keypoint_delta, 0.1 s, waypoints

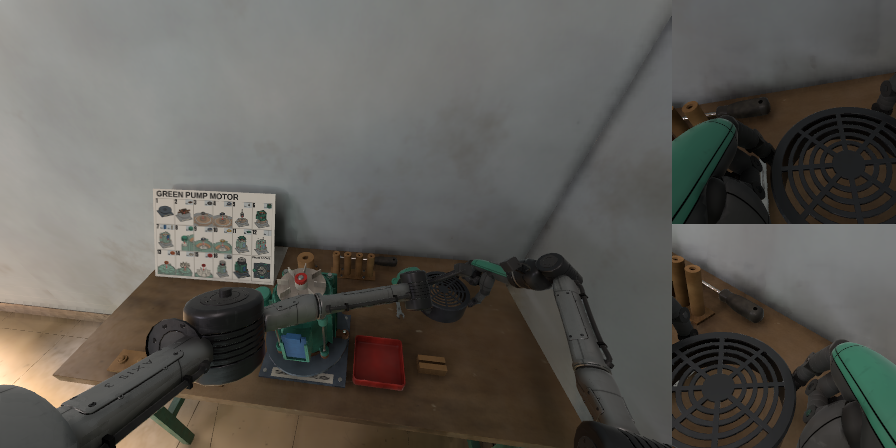R 341 544 442, -41 91 -5, -15 -1 99, 43, tips 11 8 124, 13 87 125, 6 44 66, -10 42 58, -22 41 53. L 229 547 427, 42 91 7, 15 1 -99, 45, tips 10 -6 124, 12 -87 125, 7 -44 65, -10 -42 58, -21 -41 53. Base. Camera 649, 0 58 81, 100 0 0

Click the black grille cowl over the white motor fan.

R491464502496497511500499483t508505501i503494501m500499499r499501498l500500500 L509454501500499515504499486t509494501i503505500m500500501r500500501l501500500 B500500500
